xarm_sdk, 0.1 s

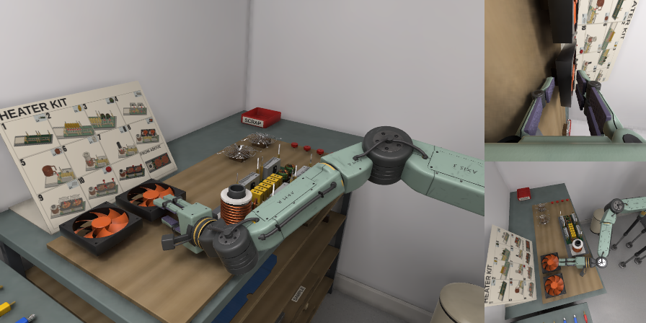R 981 244 55, 96 -23 -17, 17 -3 99, 38. Base. Camera 455 725 514, 50 -75 -42, -82 -57 4
arm.set_servo_cartesian([980.7, 243.7, 54.7, 99.9, 0.3, 76.8])
arm.set_gripper_position(272)
base.move(0.0, 0.0, 0.0)

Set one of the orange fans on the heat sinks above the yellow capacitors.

arm.set_servo_cartesian([993.4, 239.6, 52.6, 100.2, 0.2, 76.9])
